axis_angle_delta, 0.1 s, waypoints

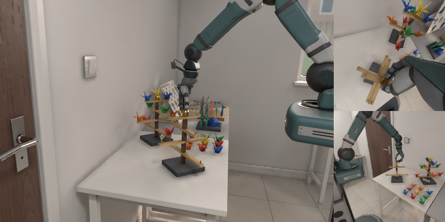R 545 46 267, -31 48 -82, 53 -63 -57, 18, tips 16 30 125, 23 61 124, 6 64 125. Base. Camera 108 1005 506, 47 -85 -23, -87 -49 3

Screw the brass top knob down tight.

position: -0.4 0.0 -0.2; rotation: 0.04 0.11 -0.99 29.7; gripper: 0.3; thumb: 0.1 1.1 -0.3; index: 0.0 -0.1 0.1; middle: 0.0 -0.5 -0.2
base: 0.0 0.0 0.0
